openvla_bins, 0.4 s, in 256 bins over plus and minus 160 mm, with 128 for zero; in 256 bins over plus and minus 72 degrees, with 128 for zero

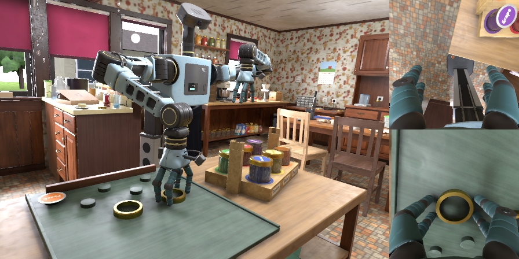R -59 178 720, -5 98 19, -49 14 -86, 72, tips 19 -44 131, 19 44 131, -19 44 131, -19 -44 132. L 232 -141 1217, -5 98 19, -58 13 -81, 112, tips 19 66 131, 19 -66 131, -19 -66 131, -19 66 131. Base. Camera 340, 5 -98 -19

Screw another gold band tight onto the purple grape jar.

127 128 128 128 124 127 99 128 137 127 128 118 127 128 117 127 128 137 127 128 128 128 128 128 128 255 128 128 128 128 128 128 128 128 128 128 128 128 128 128 128
